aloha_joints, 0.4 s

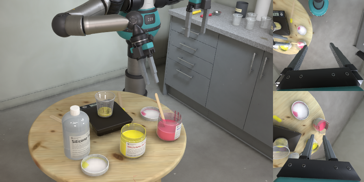R joints 58 75 -54 128 -112 79 -59, 413 -254 199, 47 6 -88, 83 32 46, 30. L joints 119 10 -95 77 117 -96 68, 400 -36 348, 0 0 -100, 0 100 0, 80. Torso joints 373. Camera 1187 -949 744, -68 55 -50, 60 80 5
[2.070, 0.171, -1.650, 1.352, 2.049, -1.684, 1.191, 1.00, 1.018, 1.301, -0.935, 2.229, -1.962, 1.372, -1.026, 0.38, 0.373]

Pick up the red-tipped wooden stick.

[2.071, 0.169, -1.650, 1.348, 2.051, -1.686, 1.189, 1.00, 1.014, 1.293, -0.950, 2.224, -1.989, 1.357, -1.015, 0.38, 0.373]
